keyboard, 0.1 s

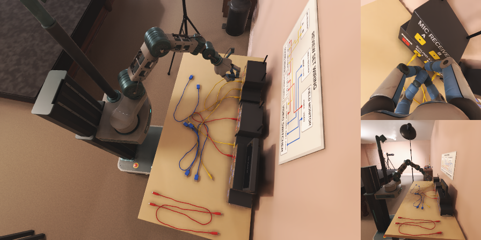R 227 956 663, 61 79 -11, -19 1 -98, 2, tips 0 -9 157, 25 0 156, 0 12 157, 8 0 142. Base. Camera 1064, -9 92 38, 100 10 0

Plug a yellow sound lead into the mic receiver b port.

> d1 s1 l1 x2
